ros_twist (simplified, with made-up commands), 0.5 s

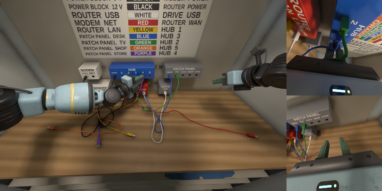R 585 -351 224, 77 8 -64, 9 -100 -1, 34. L 684 10 181, 78 -62 0, 1 2 100, 12. Base. Head 0 40. Camera 187 0 476, 77 0 -64, 0 -100 0

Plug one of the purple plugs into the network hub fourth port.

right_twist: {linear: {x: 0.000, y: 0.000, z: 0.000}, angular: {x: 0.00, y: 0.00, z: 0.00}}
right_gripper: {position: 0.034}
left_twist: {linear: {x: -0.003, y: -0.005, z: -0.003}, angular: {x: 0.02, y: 0.00, z: 0.00}}
left_gripper: {position: 0.000}
cmd_vel: {linear: {x: 0.000, y: 0.000}, angular: {z: 0.000}}
head: {pan: 0.00, tilt: 0.00}
